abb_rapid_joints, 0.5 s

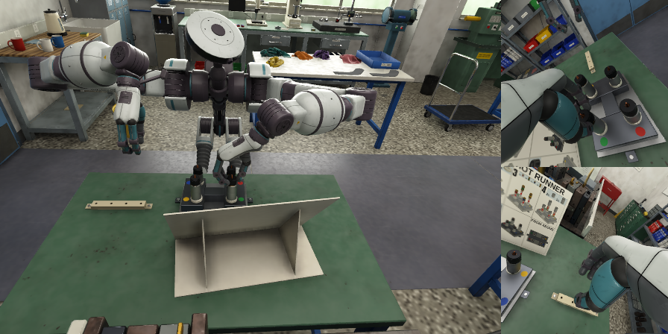R joints 152 64 -85 126 80 -90 66, 650 -242 243, 0 0 -100, 100 -9 0, 40, tips 21 28 154, 34 87 155, 9 88 154. L joints 141 47 -91 107 115 -61 -24, 694 58 146, 1 0 -100, -16 99 0, 22, tips 22 -36 153, 34 -79 154, 9 -78 154. Torso joints 248. Base. Camera 1422 32 717, -81 9 -58, 7 100 6
T_ROB_R: MoveAbsJ [152.0,63.7,-85.4,125.7,79.9,-90.5,66.0], vmax, fine, tool0;
T_ROB_R: g_MoveTo 39.6;
T_ROB_R: Set_thumb [21.3,27.9,153.7];
T_ROB_R: Set_index [33.8,87.4,154.9];
T_ROB_R: Set_middle [9.3,88.4,154.1];
T_ROB_L: MoveAbsJ [140.9,47.3,-90.6,107.0,114.9,-61.4,-23.7], vmax, fine, tool0;
T_ROB_L: g_MoveTo 22.1;
T_ROB_L: Set_thumb [21.9,-36.1,152.7];
T_ROB_L: Set_index [33.9,-78.8,153.9];
T_ROB_L: Set_middle [8.6,-78.3,154.2];
Set_torso [248.4];
Set_base [0.0,0.0,0.0];

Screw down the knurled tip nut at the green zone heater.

T_ROB_R: MoveAbsJ [151.5,63.8,-84.9,125.7,79.8,-90.6,66.0], vmax, fine, tool0;
T_ROB_R: g_MoveTo 39.3;
T_ROB_R: Set_thumb [21.4,27.9,153.8];
T_ROB_R: Set_index [33.8,87.3,155.0];
T_ROB_R: Set_middle [9.2,88.4,154.2];
T_ROB_L: MoveAbsJ [134.3,34.7,-84.1,88.9,132.2,-93.5,-78.0], vmax, fine, tool0;
T_ROB_L: g_MoveTo 7.2;
T_ROB_L: Set_thumb [23.9,-58.4,145.6];
T_ROB_L: Set_index [32.1,-67.9,150.5];
T_ROB_L: Set_middle [8.4,-67.2,150.0];
Set_torso [249.6];
Set_base [-0.1,0.1,0.0];
